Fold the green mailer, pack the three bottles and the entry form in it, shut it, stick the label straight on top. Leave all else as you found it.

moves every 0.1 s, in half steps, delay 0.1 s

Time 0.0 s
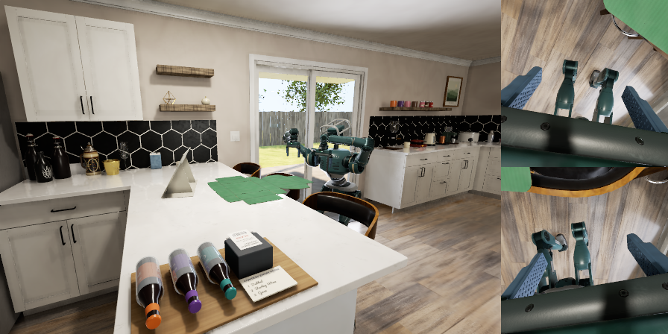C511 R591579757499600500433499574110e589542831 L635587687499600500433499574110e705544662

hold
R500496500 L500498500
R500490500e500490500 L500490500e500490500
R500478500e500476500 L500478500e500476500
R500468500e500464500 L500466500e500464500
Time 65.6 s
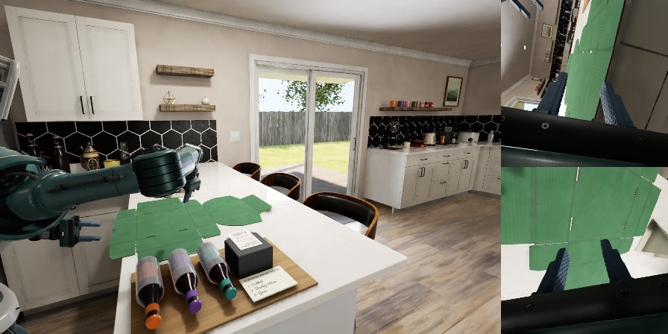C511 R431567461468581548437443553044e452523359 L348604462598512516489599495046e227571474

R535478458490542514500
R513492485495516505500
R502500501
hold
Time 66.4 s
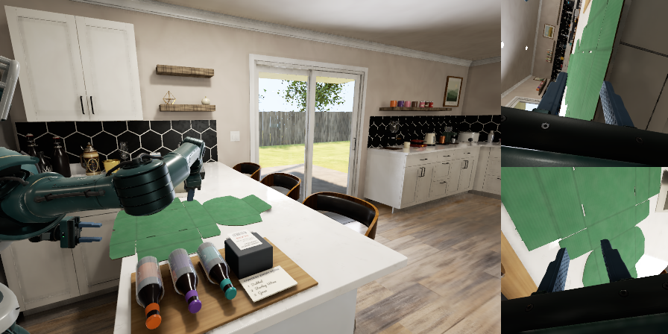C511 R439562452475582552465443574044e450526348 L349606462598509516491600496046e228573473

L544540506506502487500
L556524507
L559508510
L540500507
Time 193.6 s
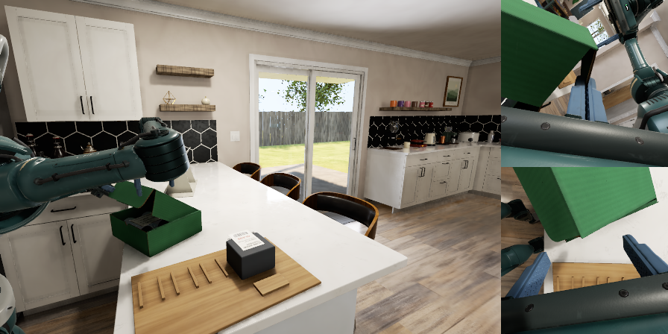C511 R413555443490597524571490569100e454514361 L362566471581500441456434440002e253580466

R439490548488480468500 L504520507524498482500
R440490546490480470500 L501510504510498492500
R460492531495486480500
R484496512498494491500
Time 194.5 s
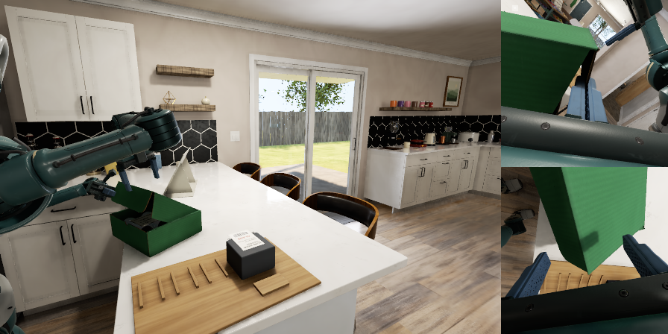C511 R399553452511598516556480580100e443503387 L362569471581500441450448431002e255584464

R477542523
R471552529500504500500
R474550526501504498491
R484554520e489516526
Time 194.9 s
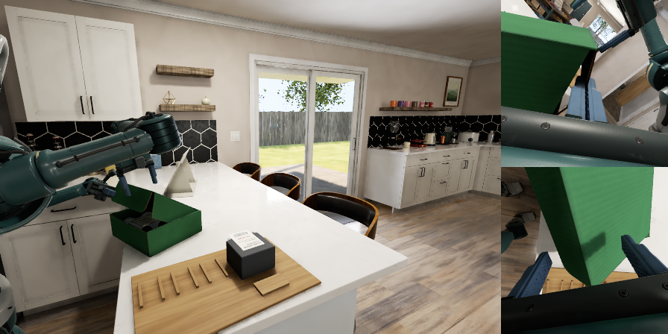C511 R395559456511598515558481579096e441506392 L362569471581500441450449430002e255584464

R498556514 L501502504500500500512
R504536507
R501514502
hold
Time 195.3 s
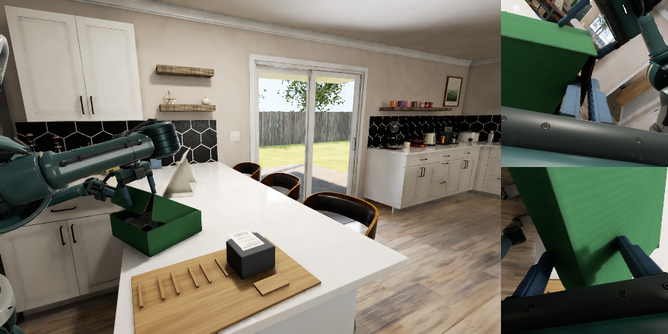C511 R393569459512598516559481579087e440510396 L362569472581501441450448430014e255583464

R501504502500500500490 L499498504
R503506503502500499500 L484498514
R503508505507500496500 L465498528
R503508503508500494496 L453498535
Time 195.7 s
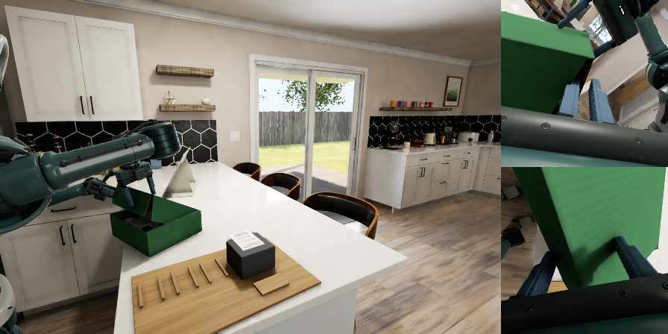C511 R393569459512598517558479578079e440510396 L360569473581500441450449431015e255583464

R507508504508500492500 L448496539e470480502
R511510505509500490500 L446496537e470478504
R509508505511500491491 L454498533e475482501
R507510504511500489500 L457486528e477482502
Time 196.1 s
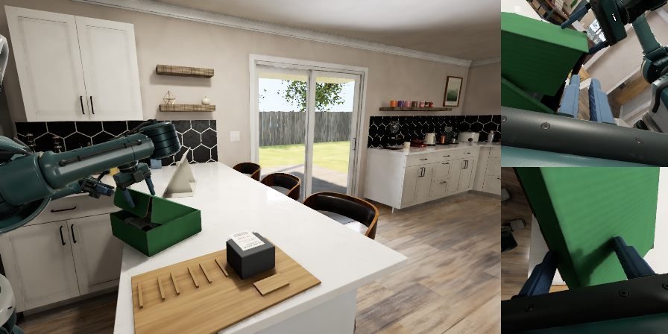C511 R393571460516596523557472577073e440510396 L350569480581500442450449430014e249580464

R506512502513500489500 L459474522e476478504
R505514504514500487500 L457468519e474476503
R505514504516500488500 L457466519e477476502
R502520501516500488500 L457466521e477476502
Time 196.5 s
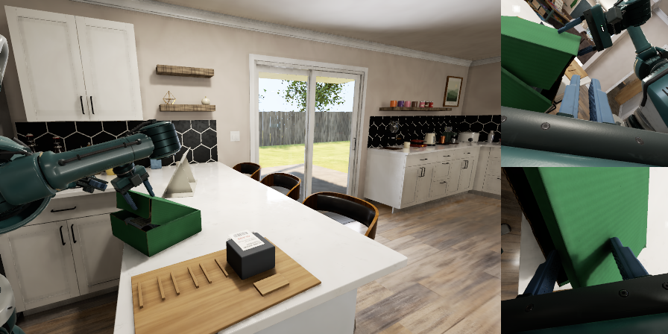C511 R394573460523592532555461574068e440510396 L340563484581500441450449430014e244575464

R499526498516500488500 L457468521e479476502
R497530495516500488500 L457466521e479476502
R497532495513500489500 L460468518e487486501
R496534493511500491500 L474480511e496498499
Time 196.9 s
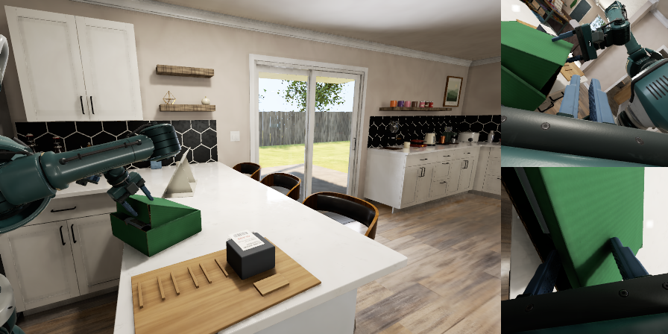C511 R393578459530586542551448568068e439511397 L331556489581500442450449430014e239570465

R496532493503500497512
R493522488485500510500
R490510483466500524512
R488506482456500531500
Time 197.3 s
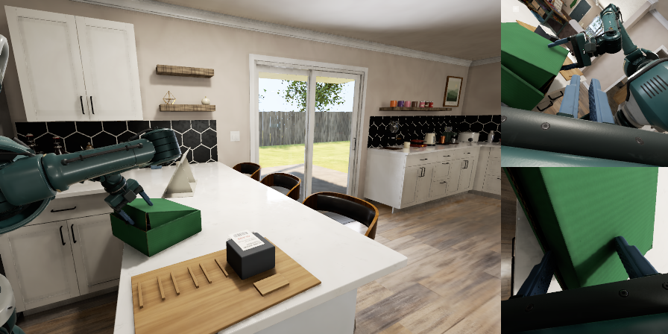C511 R392583457528588539552452570084e439515399 L329554490581500441450449430014e238570464

R486510482453500535504
R486514484457500534500
R489522487465500530500e501522502
R492536490471500523500
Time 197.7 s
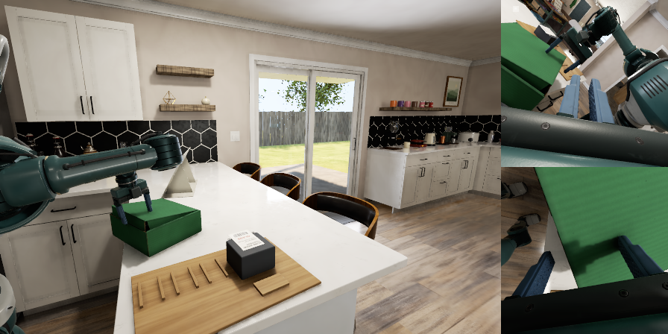C511 R389585454507599509559489580088e441518398 L329554490581500441450449430014e238570464

R496544493477500516500
R499532498487500509500
R499514498
R499510498498500501500
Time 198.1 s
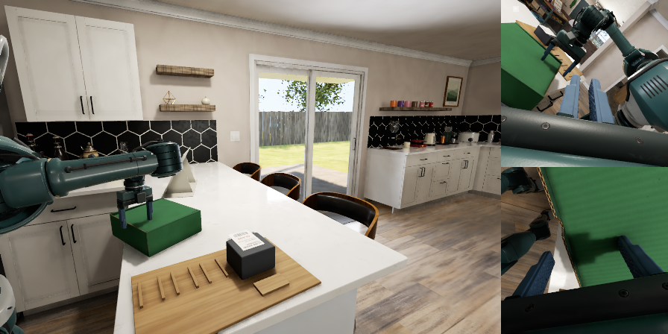C511 R389591453497600497560504580087e440523399 L329554489581500441450449430014e238570464

hold
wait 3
L501502502
hold
hold
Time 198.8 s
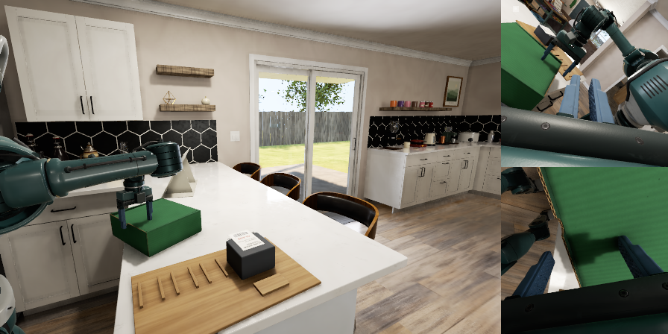C511 R389591453498600498560503580088e440523399 L329554489581500441450449430014e238570464

hold
R511460497496506499500
R530416496498516493500
R565416497504536485500
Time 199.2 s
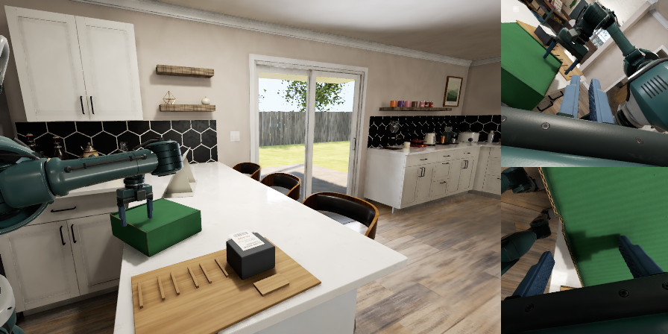C511 R390586453499600497562504578088e440522398 L329555490581500441450448431014e238570464

R596454491507554475500e517456461
R613480488507562469500e517466461
R615486488507564467460e513472466
R615488488507564467460e509480474
